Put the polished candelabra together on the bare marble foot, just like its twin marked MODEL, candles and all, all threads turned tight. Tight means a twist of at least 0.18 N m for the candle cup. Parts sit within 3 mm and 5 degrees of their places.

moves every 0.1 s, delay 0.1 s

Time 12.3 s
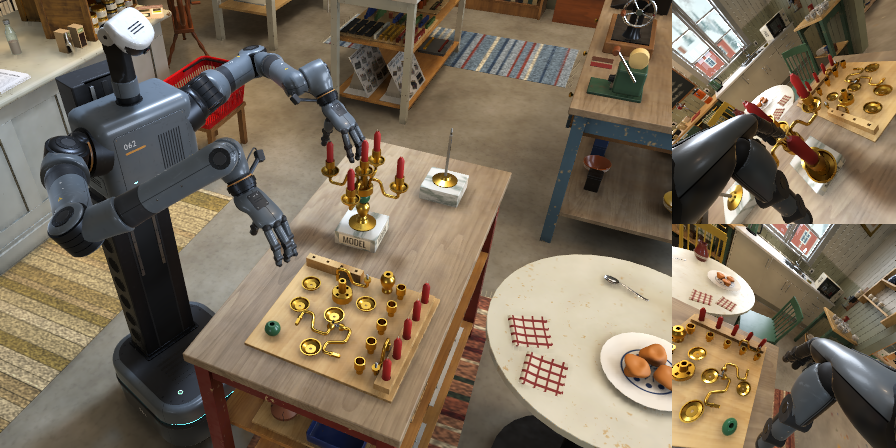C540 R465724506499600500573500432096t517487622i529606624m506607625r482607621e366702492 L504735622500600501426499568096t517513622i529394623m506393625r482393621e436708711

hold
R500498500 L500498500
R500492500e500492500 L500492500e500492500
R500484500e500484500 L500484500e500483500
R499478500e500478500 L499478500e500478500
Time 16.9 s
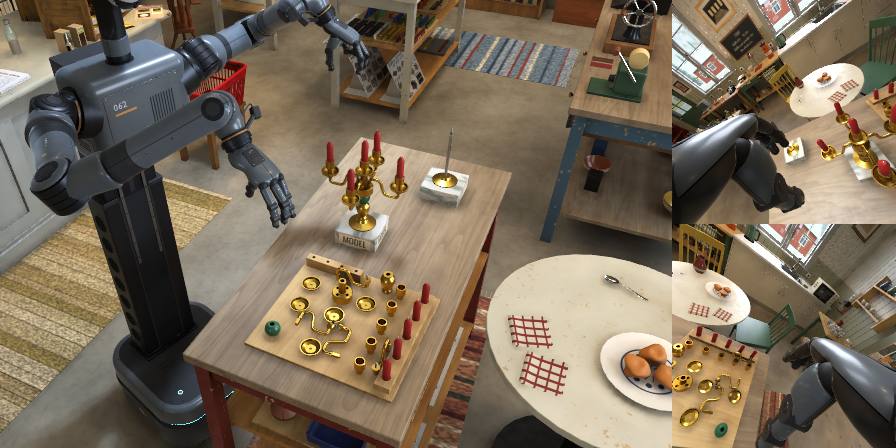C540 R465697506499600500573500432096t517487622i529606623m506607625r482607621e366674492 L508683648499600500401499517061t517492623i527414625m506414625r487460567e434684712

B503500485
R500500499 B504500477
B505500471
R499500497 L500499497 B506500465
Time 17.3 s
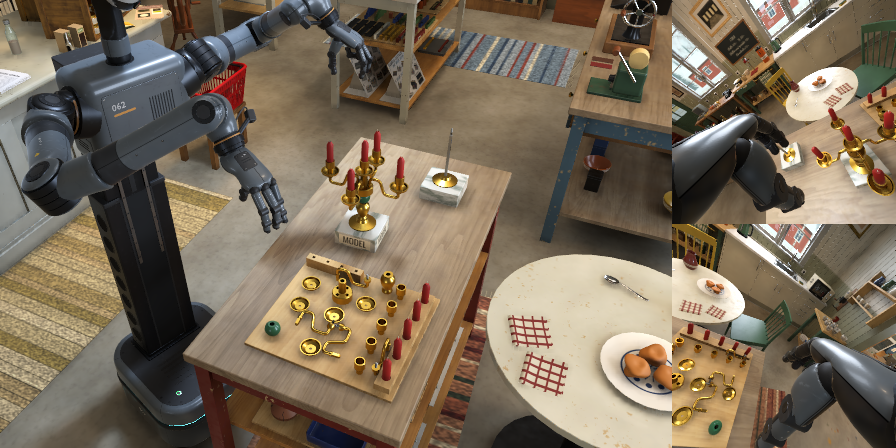C540 R460697501499600500570500428096t517487622i529606623m506607625r482607621e362674491 L511683640499600500402499522061t517492623i527414625m506414625r487460567e439684708

B507500458
B508500452
B509500446
L500500499 B510499441
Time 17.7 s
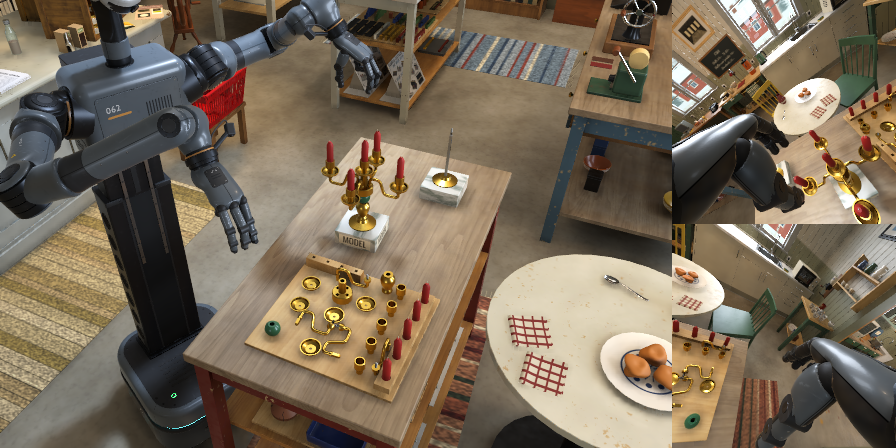C540 R446696486499600500560500420096t517487622i529606623m506607625r482607621e349674489 L515683617499600500406499534061t517492623i527414625m506414625r487460567e452684695

B511499436
R499501499 L499500498 B512499432
B512499429
B513499425
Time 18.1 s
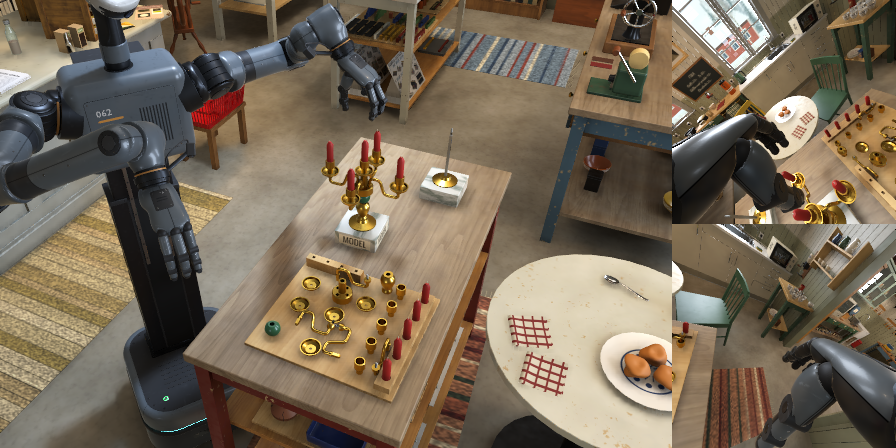C540 R422697467499600500543500410096t517487622i529606623m506607625r482607621e329674490 L516683582499600500415499552061t517492623i527414625m506414625r487460567e469684672

L499499500500500499500 B513499422
B514499419
B514499417
B514499416
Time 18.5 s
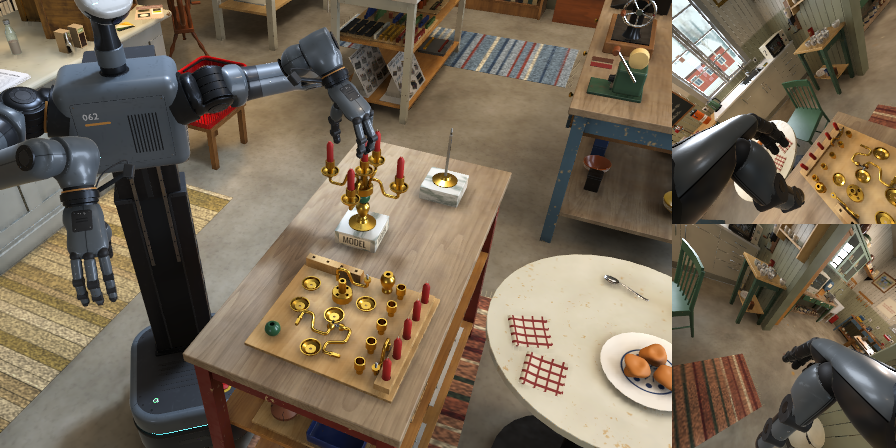C540 R389697451499600500520500402096t517487622i529606623m506607625r482607621e304674496 L508683541500600500429500571061t517492623i527414625m506414625r487460567e483684640

R498500500 B514499416
B515499416
R499499501 B515499416
B514499417
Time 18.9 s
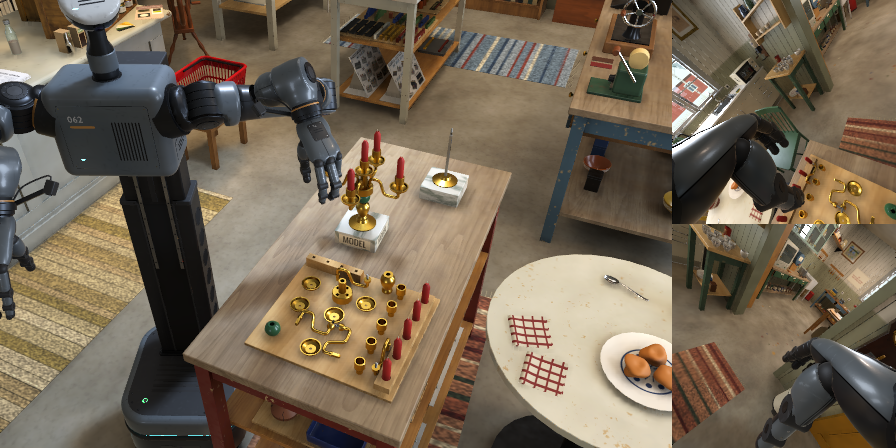C540 R351697444499600500495500400096t517487622i529606623m506607625r482607621e280674508 L488683500500600500450500586061t517492623i527414625m506414625r487460567e490684603

B513499420
B513499422
R500499501 B513499425
B512499429
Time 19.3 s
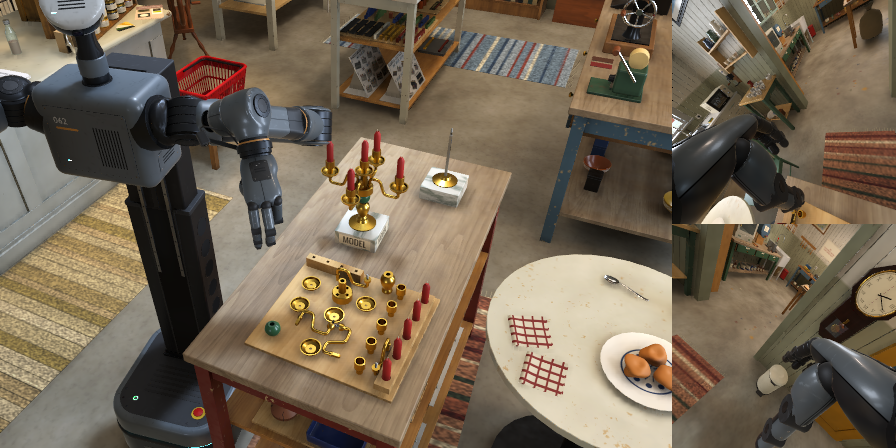C540 R314697446499600501471501404096t517487622i529606623m506607625r482607621e260674526 L461683468500600500472500596061t517492623i527414625m506414625r487460567e487684566

B512499434
B511499438
L501500501 B510499443
R501500501 B509499449
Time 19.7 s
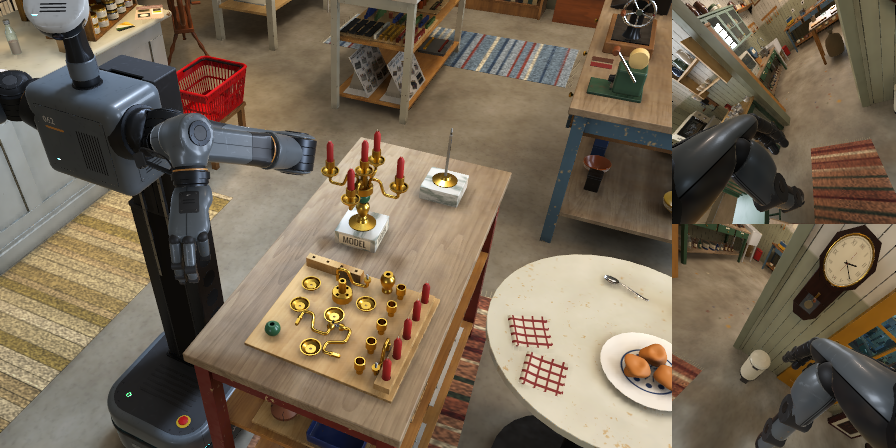C540 R284697454500600501452501412096t517487622i529606623m506607625r482607621e248674544 L433683446500600500492500600061t517492623i527414625m506414625r487460567e478684537

B508499455
B506499461
R501499500 B505499467
R502499500 B505499474
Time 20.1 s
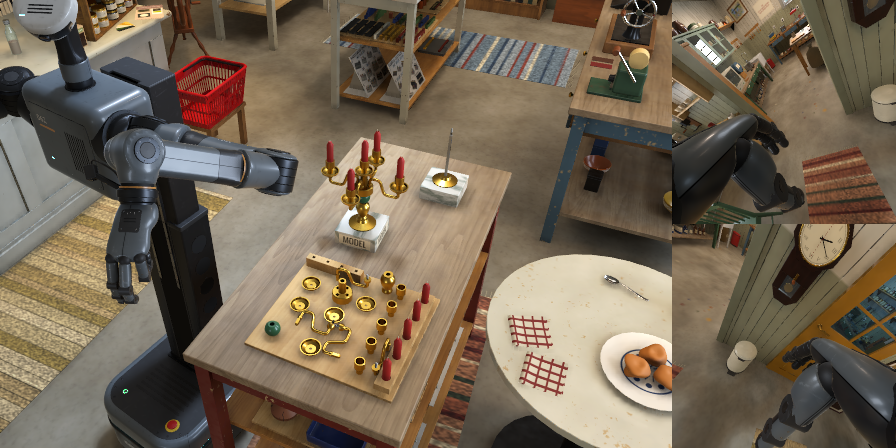C540 R266697463500600501441501419096t517487622i529606623m506607625r482607621e241674558 L412683436500600500505500600061t517492623i527414625m506414625r487460567e468684518

L502500501 B504499481
B502499487
R501499499
R502499500 B496499501
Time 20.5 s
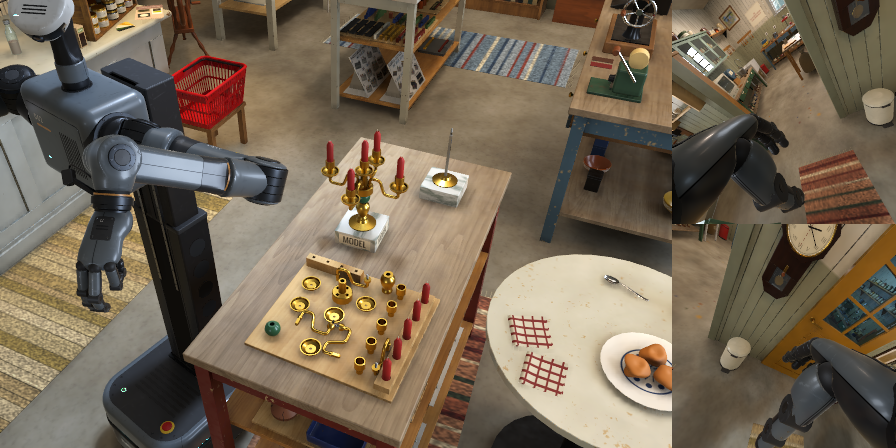C540 R259697467500600501437501423096t517487622i529606623m506607625r482607621e239674564 L404683432500600500511500599061t517492623i527414625m506414625r487460567e463684510

B488499509
B477499515
B467499520
L505498505 B459499524
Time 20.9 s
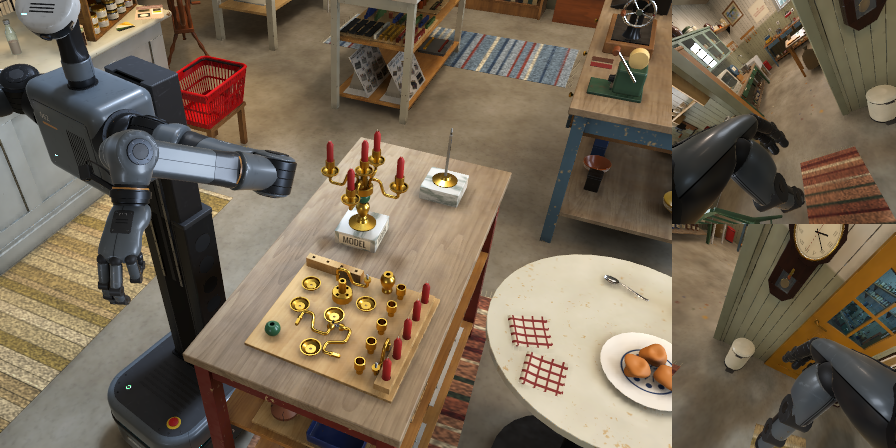C540 R268698467500600501440501420096t517487622i529606623m506607625r482607621e243674564 L413684438500600501506499600061t517492623i527414625m506414625r487460567e468684517

L504498505 B451498530
B444498536
R501499501 L501499502500499500500 B439498540
B436497542
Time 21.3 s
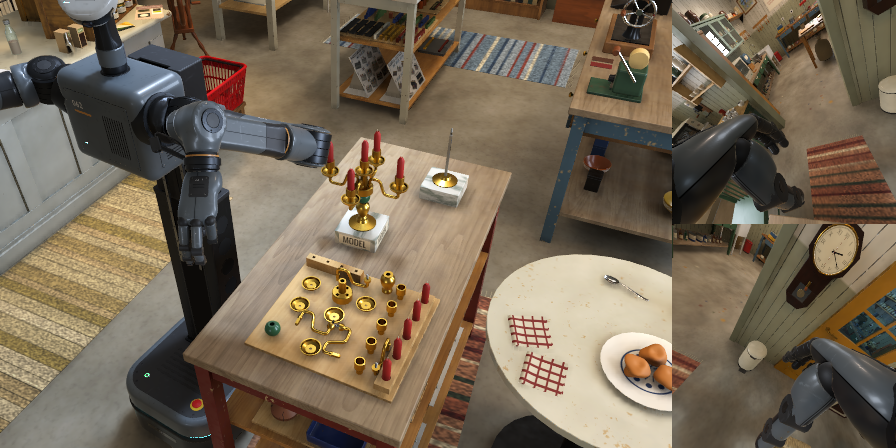C540 R294697478500600501448501414096t517487622i529606623m506607625r482607621e257674570 L442683464500600500496500600061t517492623i527414625m506414625r487460567e486684545

L501499502 B434497546
B433497545
B434497543
B437497542
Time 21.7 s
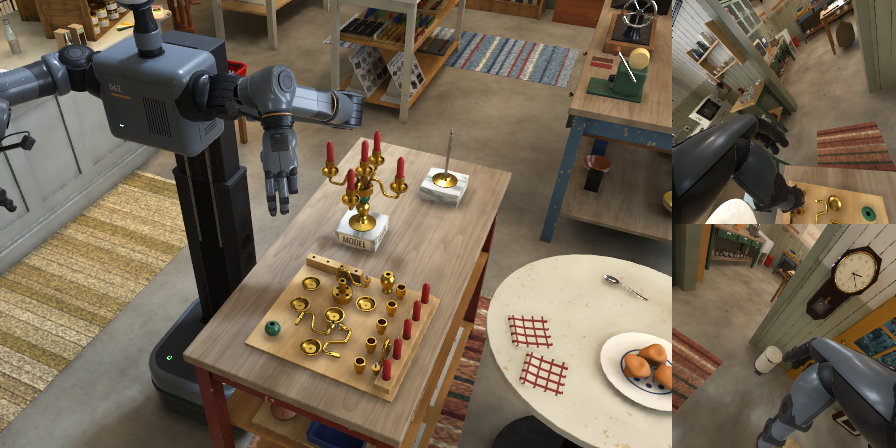C540 R326697493499600501461500408096t517487622i529606623m506607625r482607621e277674579 L475683501500600500481499598061t517492623i527414625m506414625r487460567e506684586

B442498538
B448498533
B455499529
B463499524
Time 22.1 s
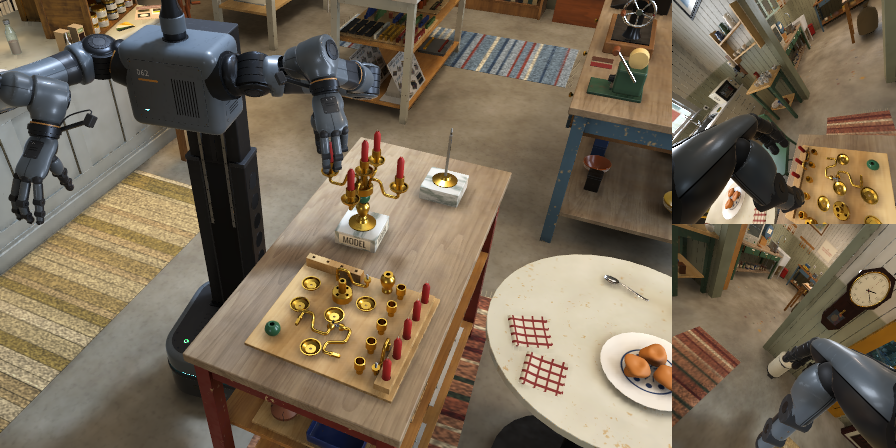C540 R351696510499600500472500404096t517487622i529606623m506607625r482607621e292674590 L498683536500600500469500595062t517492623i527414625m506414625r487460567e519684626

B472500516
R497502497 L497501496 B483500510
B493500503
hold
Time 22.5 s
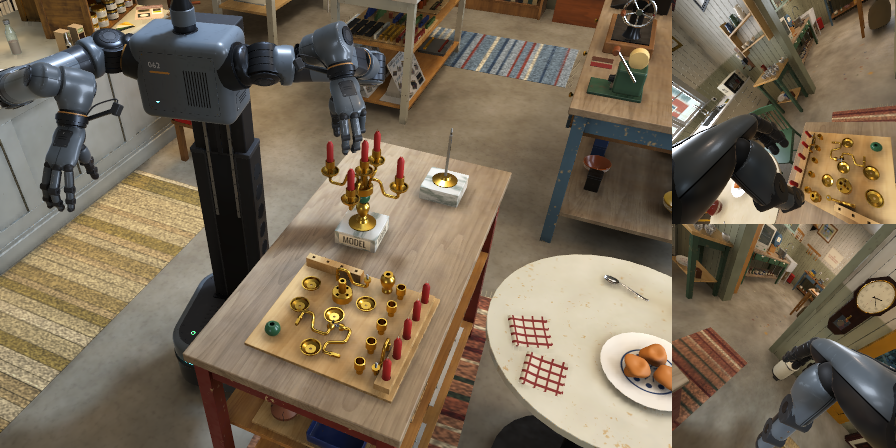C540 R361696519499600500477500403096t517487622i529606623m506607625r482607621e299674596 L506683551500600500465500594062t517492623i527414625m506414625r487460567e524684645

hold
L500500499
hold
hold
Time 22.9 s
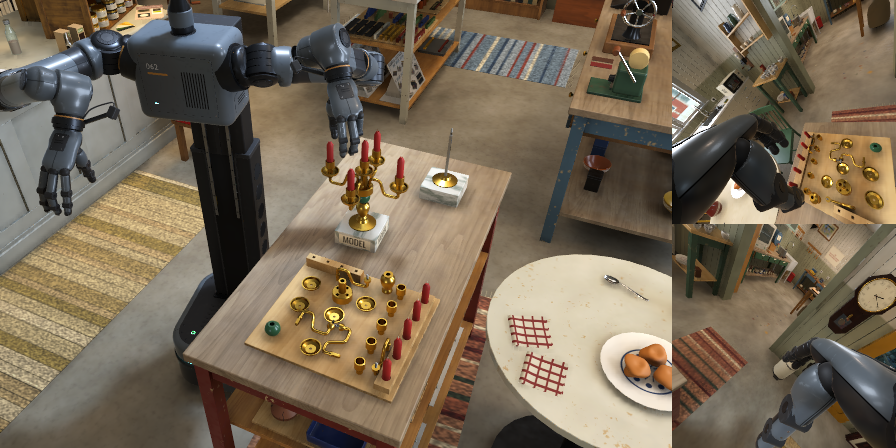C540 R359697518499600501477501403096t517487622i529606623m506607625r482607621e299674597 L505683549500600501465499594062t517492623i527414625m506414625r487460567e524684645

hold
hold
hold
hold
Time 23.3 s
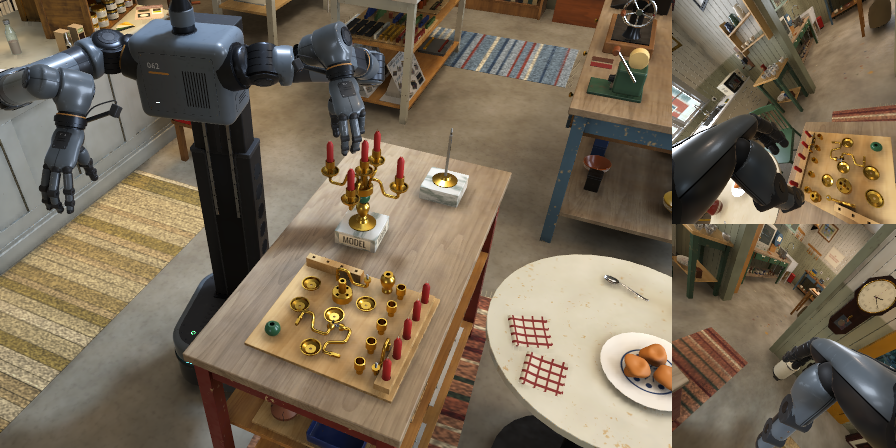C540 R360697518499600501477500403096t517487622i529606623m506607625r482607621e299674597 L505683550500600500465500594062t517492623i527414625m506414625r487460567e524684646

L498504506501502503500
L497508512502504507500
L495512516504506511500
L493515518505508514500
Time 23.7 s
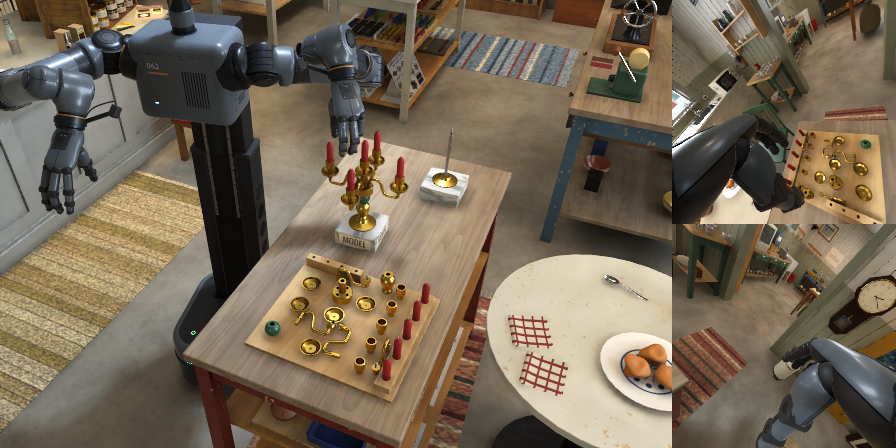C540 R360697518499600501477500403096t517487622i529606623m506607625r482607621e299674596 L504686554493600503469495595062t517492623i527414625m506414625r487460567e524686647

L494514517505507513500
L496512513504506510500
L501512506502507506500
L507514499501510503500
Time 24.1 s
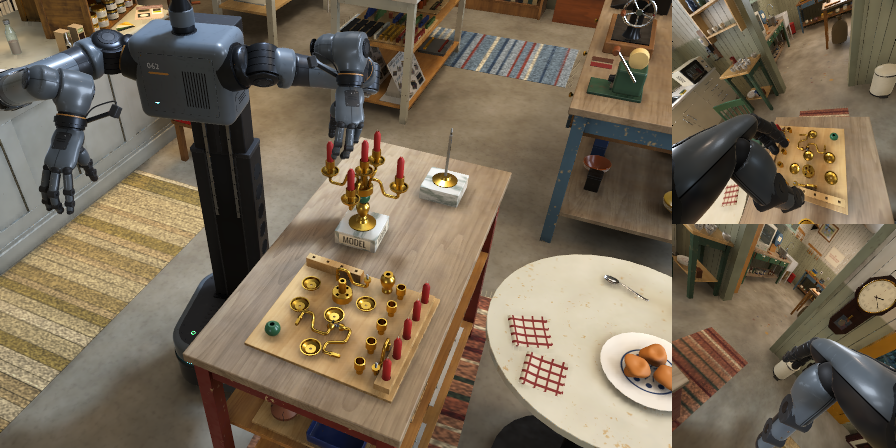C540 R360697518499600501477500403096t517487622i529606623m506607625r482607621e299674597 L502692560477597511481484597062t517492623i527414625m506414625r487460567e522694652

L511516495500517502500
L513518493499523502500
L512517493498527502500
L510515494499528502500e503498488
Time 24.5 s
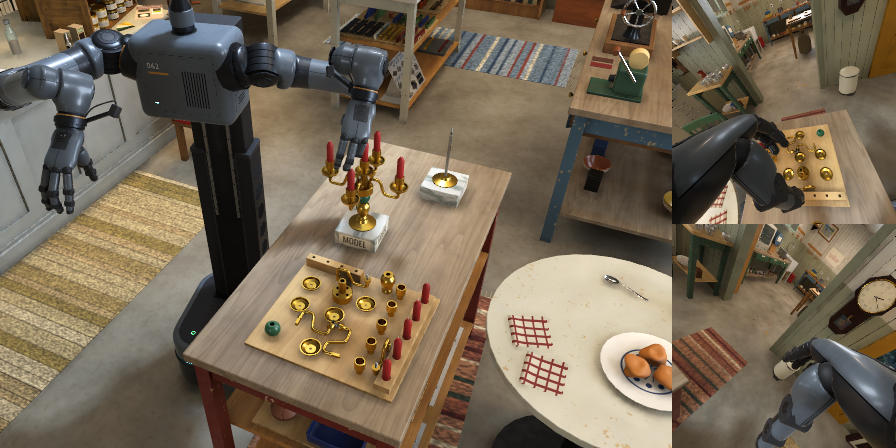C540 R360697518499600501477500403096t517487622i529606623m506607625r482607621e299674597 L506699558478596517510485598062t517492623i527414625m506414625r487460567e521697651

L509514495499528502500
L509513496499529503500
L509513495500529503500
L509513495501528502500
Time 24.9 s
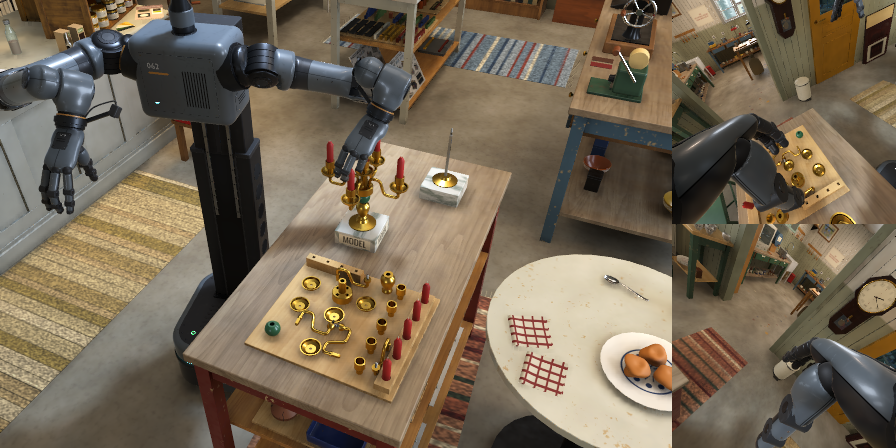C540 R360697518499600501477500403096t517487622i529606623m506607625r482607621e299674597 L510705556483595525552487584062t517492623i527414625m506414625r487460567e522696644

L508513495501528502500e504486477
L508514495501529502500e505474478
L508514496501529502500e504467480
L508513496501529502500e502466477
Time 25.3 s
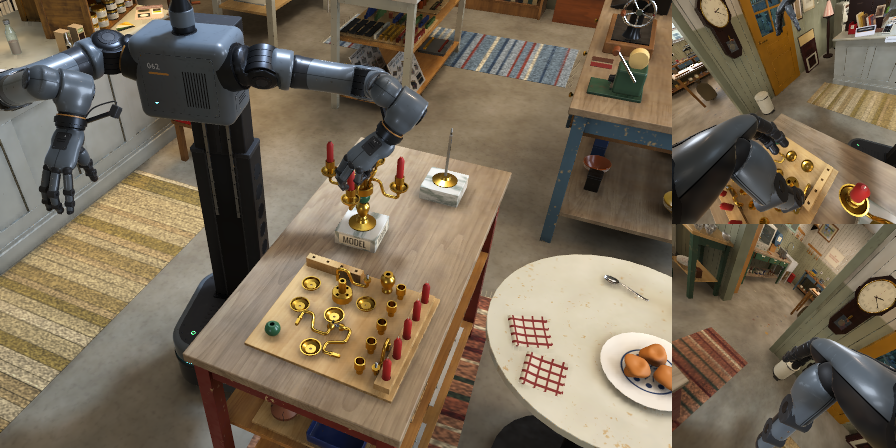C540 R360697518499600501477500403096t517487622i529606623m506607625r482607621e299674597 L514711554492594533584489554062t517492623i527414625m506414625r487460567e524689634

L507513496502529502500e498464473
L507514495502528502500e495465469
L507513495502527501500e493472468
L507513497502526501500e492485472
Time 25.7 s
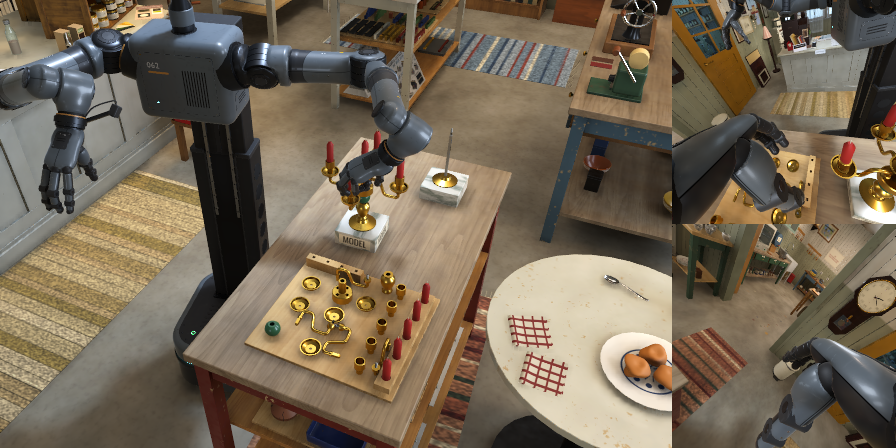C540 R360697518499600501477500403096t517487622i529606623m506607625r482607621e299674597 L518717552504593537599491513062t517492623i527414625m506414625r487460567e523673621

L506510497501524501500
L505510498502521500500e496508480
L504510498502520500500e494496482
L504510498502519500500e493488482
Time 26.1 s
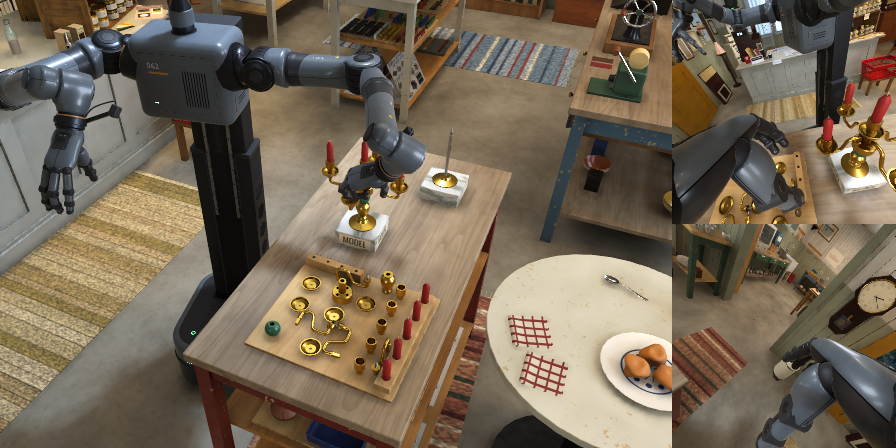C540 R360697518499600501477500403096t517487622i529606623m506607625r482607621e299674597 L521721551515592536597493478062t517492623i527414625m506414625r487460567e520672611

L504509498502518500500e493488483
L504509498501519500500e493487486
L505509498501521499500e493488487
L506510498502523499500e493491485
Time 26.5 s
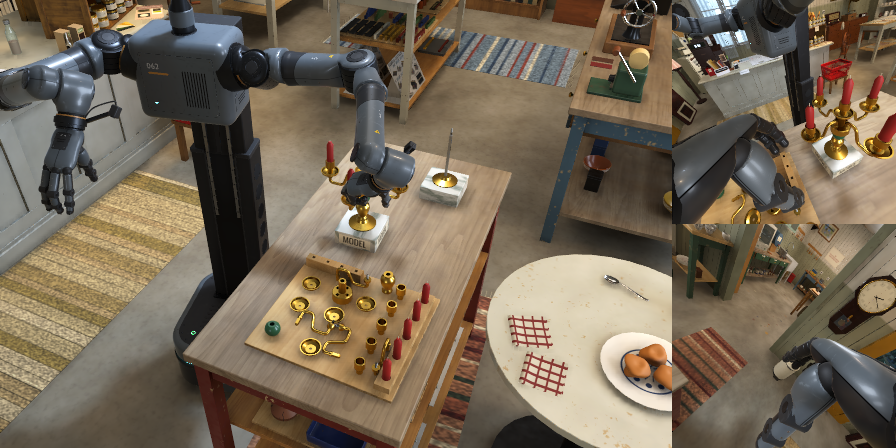C540 R360697518499600501477500403096t517487622i529606623m506607625r482607621e299674597 L524725549525591532587494451062t517492623i527414625m506414625r487460567e517666603

L506512498503525499500e494496487
L506513498503527499500e496500491
L506514498503529498500
L506514498502529498500
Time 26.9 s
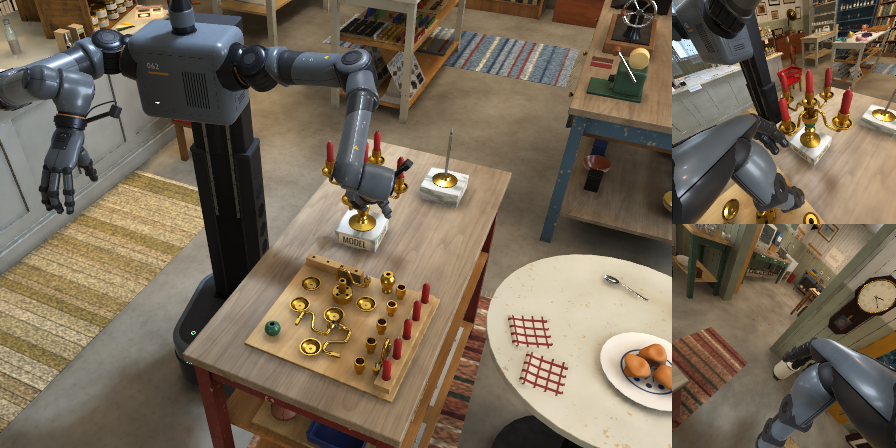C540 R360697518499600501477500403096t517487622i529606623m506607625r482607621e299674597 L527730548537590524561496421062t517492623i527414625m506414625r487460567e514664598

L507515499502529498500
L507514499502529498500
L506514499502529498500
L506514499501529497500
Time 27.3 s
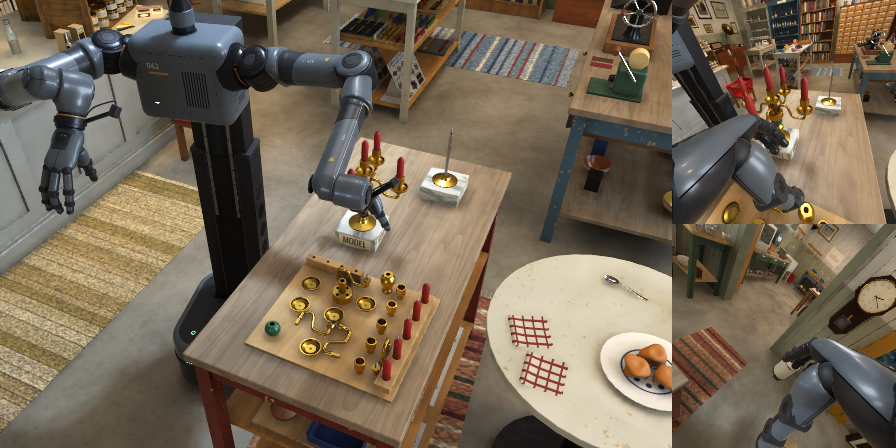C540 R360697518499600501477500403096t517487622i529606623m506607625r482607621e299674597 L530737547547588508521498402062t517492623i527414625m506414625r487460567e515666599

L506515500501529497500
L507516500501529497500
L507518499500527497500
L507520499500524498500
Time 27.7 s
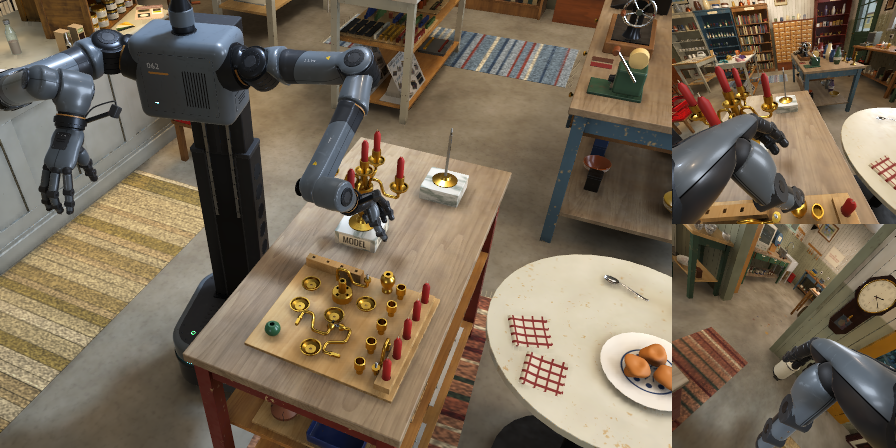C540 R360697518499600501477500403096t517487622i529606623m506607625r482607621e299674597 L534744545550586488477499403062t517492623i527414625m506414625r487460567e516665603

L506520500500520499500
L504516500499512499500
L502510500499505499500
L501505500
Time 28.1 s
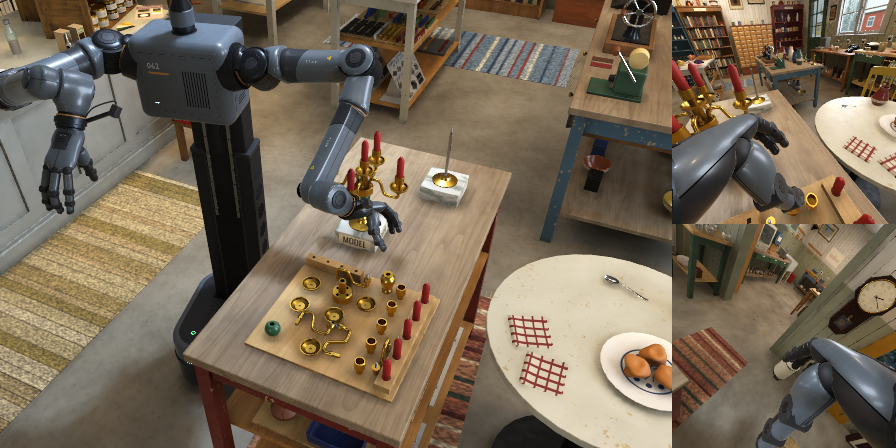C540 R360697518499600501477500403096t517487622i529606623m506607625r482607621e299674597 L536751544547585476454500411062t517492623i527414625m506414625r487460567e517664606

hold
hold
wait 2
Le498495497
hold
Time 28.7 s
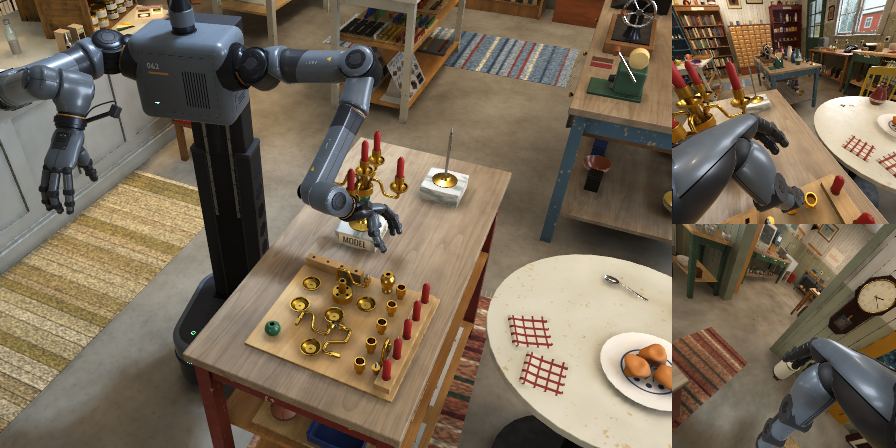C540 R360697518499600501477500403096t517487622i529606623m506607625r482607621e299674597 L536752544547585475454500411062t517492623i527414625m506414625r487460567e517665605

L499499499e497494496
Le497494496
hold
Le498495497
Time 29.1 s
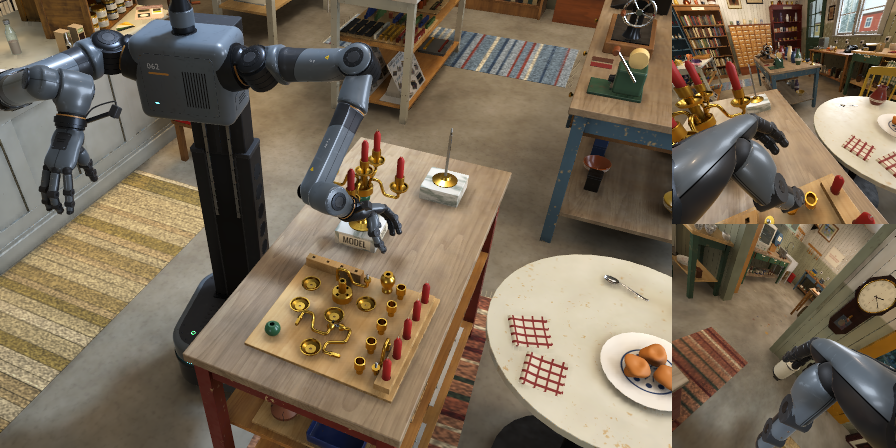C540 R360697518499600501477500403096t517487622i529606623m506607625r482607621e299674597 L536752544547585475454500411062t517492623i527414625m506414625r487460567e516662604

hold
Le497494496
hold
L500498499e498496498
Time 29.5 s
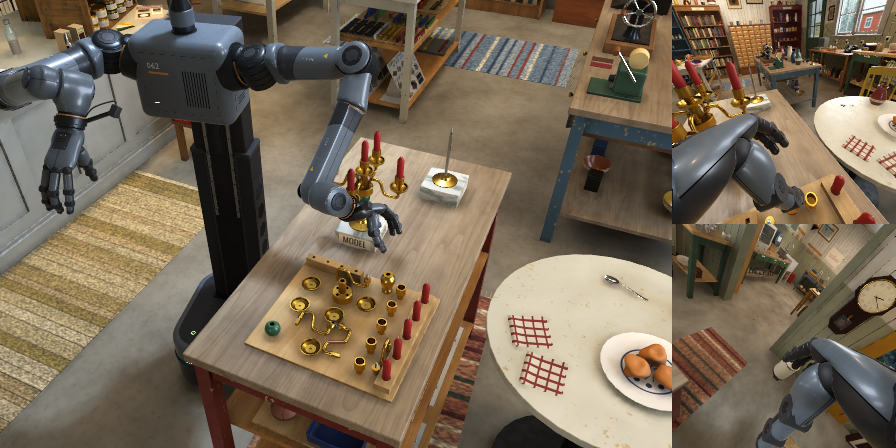C540 R360697518499600501477500403096t517487622i529606623m506607625r482607621e299674597 L536752544547585475454500411062t517492623i527414625m506414625r487460567e515660602

Le498496498
hold
L500500501
hold
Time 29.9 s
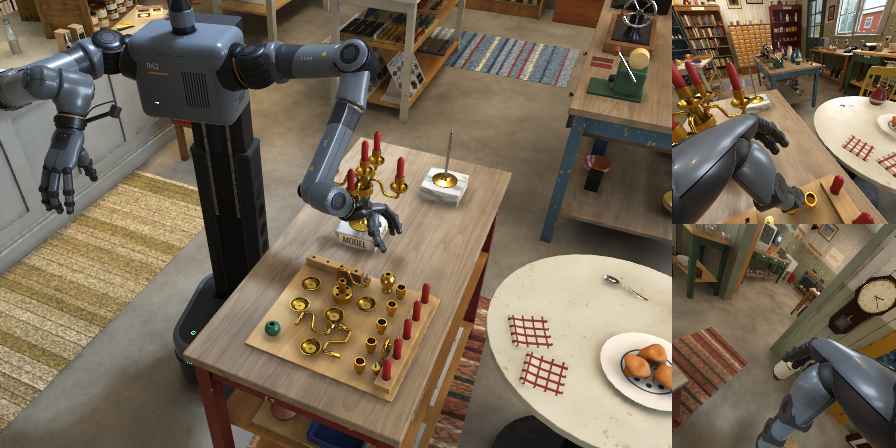C540 R360697518499600501477500403096t517487622i529606623m506607625r482607621e299674597 L536752544547585475454500411062t517492623i527414625m506414625r487460567e514659602

hold
L500505500
L500512500
L500522501
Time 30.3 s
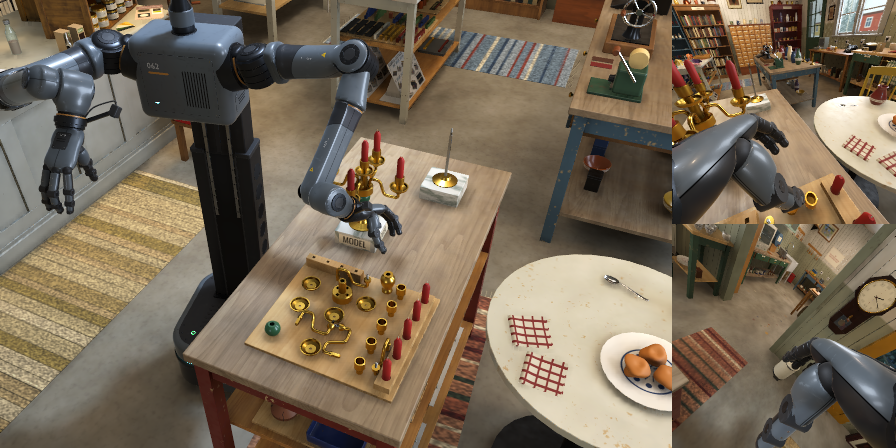C540 R360697518499600501477500403096t517487622i529606623m506607625r482607621e299674597 L536754544547585475454500411062t517492623i527414625m506414625r487460567e514659601

L500530501
L500533500
L499533500
L499529501
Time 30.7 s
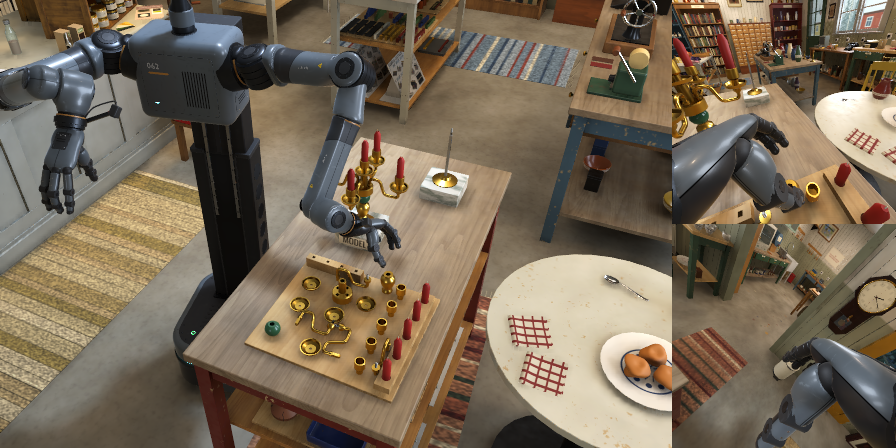C540 R360697518499600501477500403096t517487622i529606623m506607625r482607621e299674597 L536767544548584475454500411062t517492623i527414625m506414625r487460567e512663594

L500523501
L500516501
L500511501
L499506500
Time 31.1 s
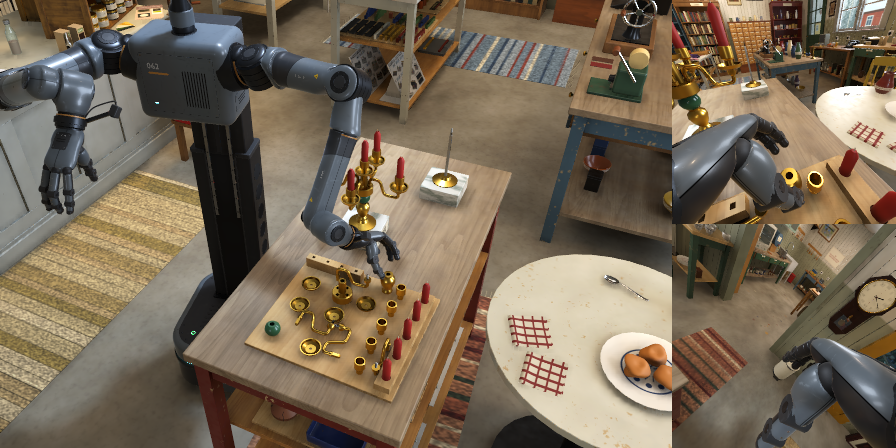C540 R360697518499600501477500403096t517487622i529606623m506607625r482607621e299674597 L536776544548584475454500411062t517492623i527414625m506414625r487460567e509669589

hold
hold
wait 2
L502506499
L503513498501500500500
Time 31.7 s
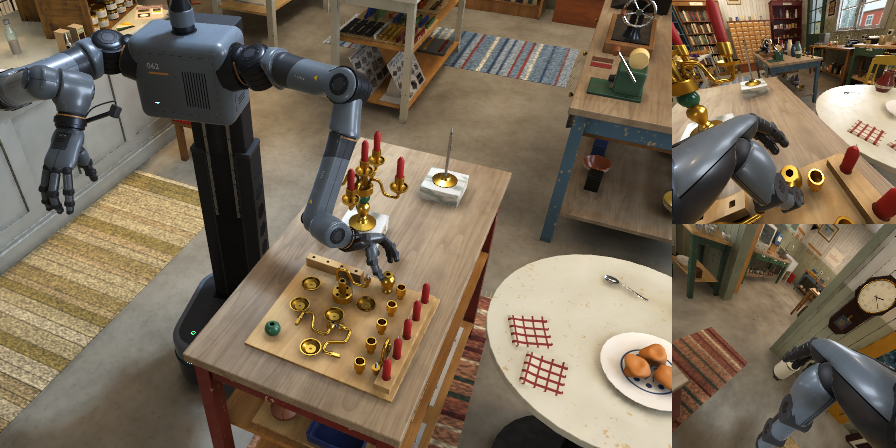C540 R360697518499600501477500403096t517487622i529606623m506607625r482607621e299674597 L536777544547584475454500411062t517492623i527414625m506414625r487460567e509670588

L502518498
L501519499
L500516500
L499511501
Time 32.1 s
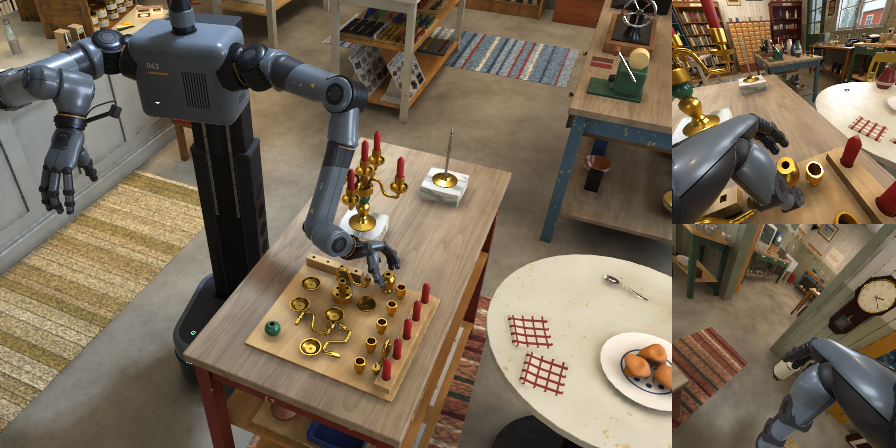C540 R360697518499600501477500403096t517487622i529606623m506607625r482607621e299674597 L537784543547585476454501411062t517492623i527414625m506414625r487460567e506675585

hold
hold
hold
hold
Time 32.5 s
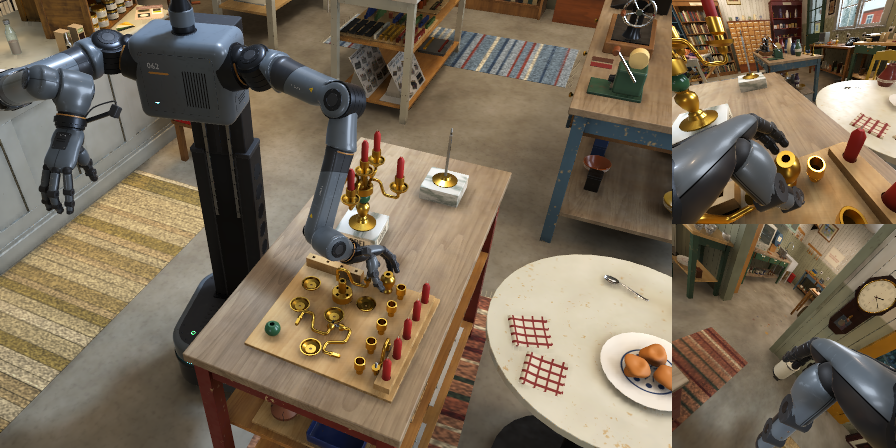C540 R360697518499600501477500403096t517487622i529606623m506607625r482607621e299674597 L537787544547585476454501411062t517492623i527414625m506414625r487460567e506676584

Lt500497500i500503500m500503500
L500500500t500494500i500505500m500505500
Lm500505500
Lt500495500i500505500m500505500
Lt500496500i500505500m500505500
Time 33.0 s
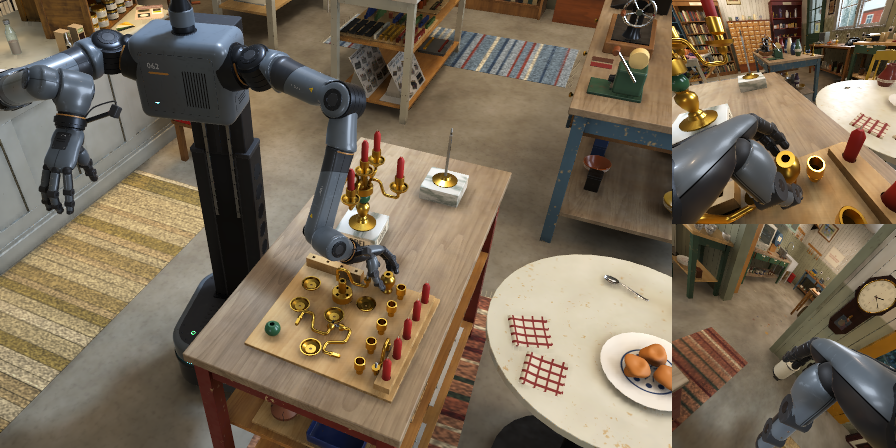C540 R360697518499600501477500403096t517487622i529606623m506607625r482607621e299674597 L537787543547585476454500411052t517487623i527418625m506419625r487460567e506676584

Lt500496500i500505500m500505500
Lt500496500i500505500m500505500
Lt500496500i500505500m500505500
Lt500496500i500505500m500505500
